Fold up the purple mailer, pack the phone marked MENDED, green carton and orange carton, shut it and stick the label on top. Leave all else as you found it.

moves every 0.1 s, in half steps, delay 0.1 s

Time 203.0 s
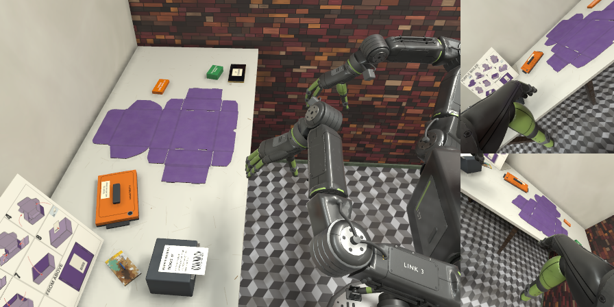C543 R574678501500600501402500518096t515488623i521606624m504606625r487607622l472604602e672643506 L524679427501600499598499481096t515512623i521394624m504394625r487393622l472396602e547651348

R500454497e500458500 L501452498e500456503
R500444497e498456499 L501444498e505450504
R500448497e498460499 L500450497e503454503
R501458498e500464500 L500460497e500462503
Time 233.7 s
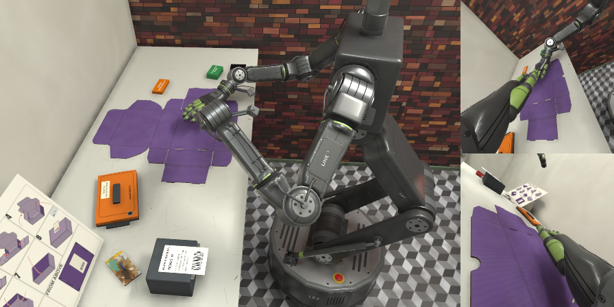C543 R472726537467588467437453438028t556604575i527641601m504653602r483645597l460623586e573700592 L485683468500599515523515404030t555396575i527357597m505347602r483355598l460377585e536675393

R495512503 L490492494519488456500
R495514503 L491494492521488453500
R496514505499502502500 L491494492523488451500
R496514505 L491494492523488451500
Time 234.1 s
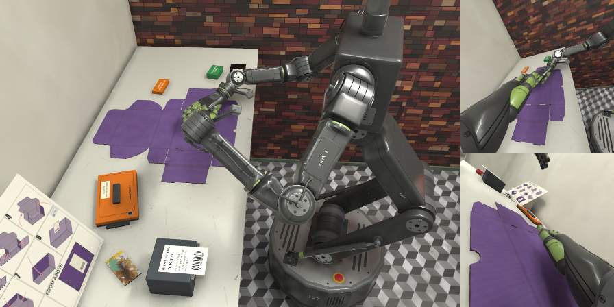C543 R471730538466588467437453438028t556604575i527641601m504653602r483645597l460623586e572700590 L484681466531589532538519409030t555396575i527357597m505347602r483355598l460377585e533678397

R496514505500500500500 L491494492521488453500
R496514505 L491496492521488453500
R496516502 L492496494521486453500
R496516502 L494496492520486451500
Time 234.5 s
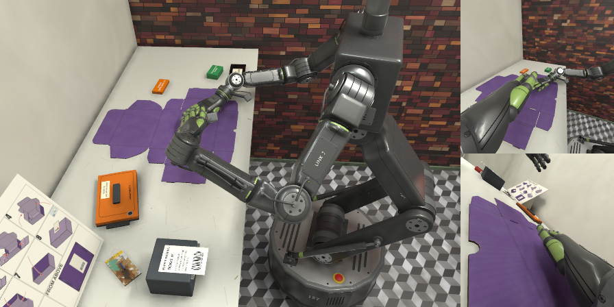C543 R469734538466588467437453439028t556604575i527641601m504653602r483645597l460623586e571701589 L482679465557566550553517417030t555396575i527357597m505347602r483355598l460377585e532681400

R497514503 L494496492521488453500
R500510503 L494498492521488453500
R502508501 L495498493521488453500
R502506501 L497498495523488451500
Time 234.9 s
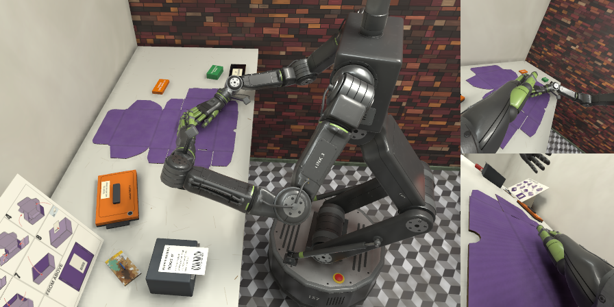C543 R469737539466588467437453438028t556604575i527641601m504653602r483645597l460623586e571701587 L480678464569533564566508425030t555396575i527357597m505347602r483355598l460377585e534685402

R502506501 L497498495523488451500
R502506501 L497498495521486453500
R502506501 L497498495521486453500
R502506501 L500498494521488453500
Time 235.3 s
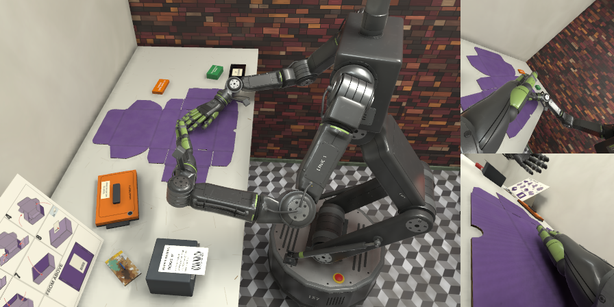C543 R469739539466588467437453438028t556604575i527641601m504653602r483645597l460623586e571702587 L479676463568499573573496432030t555396575i527357597m505347602r483355598l460377585e538688402

R502506501 L501498496521488453500
R502506501 L501496496523488451500e540530508
R502506501 L501496496523488451500e544536513
R502506501 L501496496521488453500e547538519
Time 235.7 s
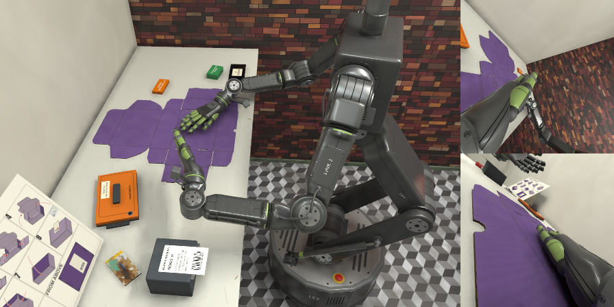C543 R468740539466588467437453439028t556604575i527641601m504653602r483645597l460623586e571702586 L478675461554464576575479437030t555396575i527357597m505347602r483355598l460377585e546694403

R502504501 L501496496520488454500e550534518
R502502501 L501496498518490463500e541528519
R503502500 L503496500513492472500e531524519
L503496500507496485500
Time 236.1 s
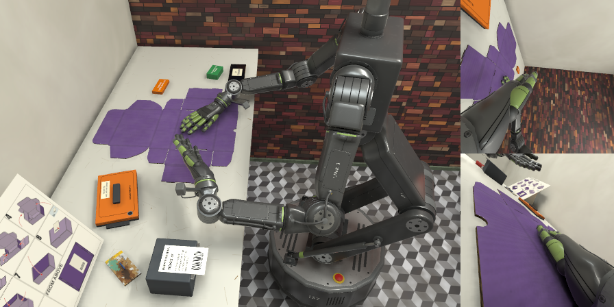C543 R468742539466588467437453439028t556604575i527641601m504653602r483645597l460623586e571702585 L477674460531438572571464439030t555396575i527357597m505347602r483355598l460377585e556701407

Ri500503496
Ri500503496
Ri500503495
R502500501i501503495
R502502501
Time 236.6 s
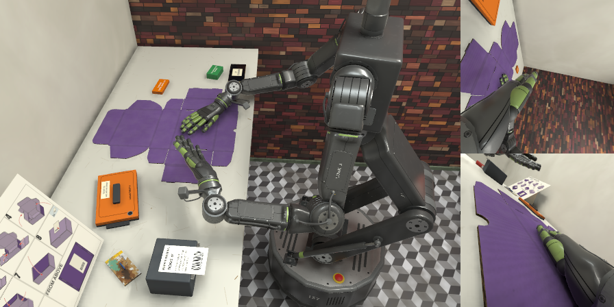C543 R468742539466588467437453439028t556604575i526641600m504653602r483645597l460623586e571702585 L476673460525434570569462439030t555396575i527357597m505347602r483355598l460377585e558703408

R502504501i500501498
R502508501i500502497
hold
R503510503i500502496
